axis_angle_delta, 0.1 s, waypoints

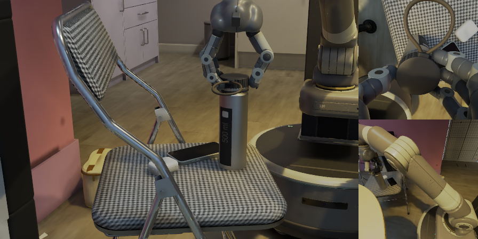R 692 -206 664, 3 -1 -100, 16 -99 2, 63, tips 0 -44 175, 30 28 178, 0 42 177, -30 27 178. Camera 1738 27 916, -90 -31 -31, -32 95 -2

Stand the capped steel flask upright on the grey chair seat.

position: 0.0 0.0 -0.2; rotation: 0.68 0.69 -0.26 0.2; gripper: 9.4; thumb: 0.0 -1.6 0.0; index: 0.0 2.8 -0.1; middle: 0.0 1.5 0.0; ring: 0.0 3.0 -0.1
